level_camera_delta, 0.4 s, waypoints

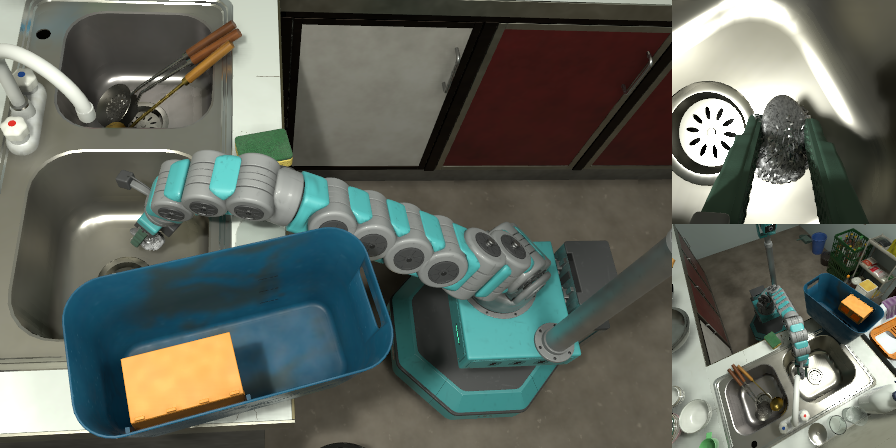R -257 1163 564, -39 92 10, 50 12 85, 32. Camera 1816, 9 88 46, 100 -10 0

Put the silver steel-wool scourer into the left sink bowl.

R501531500498500496545
